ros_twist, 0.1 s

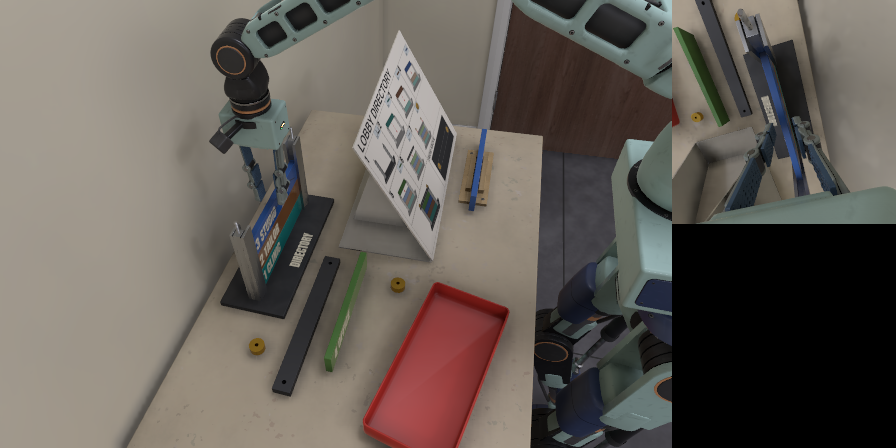R 671 13 167, 0 0 -100, 100 0 0, 32. Base. Camera 309 646 812, 24 -65 -72, -96 -29 -7

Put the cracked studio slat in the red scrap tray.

twist: {linear: {x: 0.005, y: 0.007, z: -0.058}, angular: {x: 0.00, y: 0.00, z: 0.00}}
gripper: {position: 0.032}
cmd_vel: {linear: {x: 0.000, y: 0.000}, angular: {z: 0.00}}
